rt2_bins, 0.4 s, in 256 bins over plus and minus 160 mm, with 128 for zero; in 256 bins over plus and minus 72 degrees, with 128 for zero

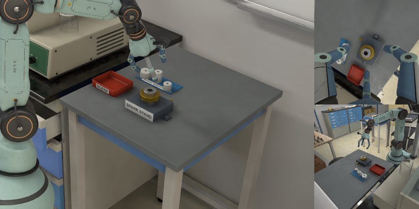R 390 -197 195, 37 -15 -92, -91 15 -39, 91, tips 0 -54 147, 46 27 147, -46 27 147. Base. Camera -867 -1190 1058, 67 51 -53, 64 -77 6

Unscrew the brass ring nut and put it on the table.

0 146 143 95 137 149 126 91 128 128 128 128 128 128 128 128 128 128 128 128
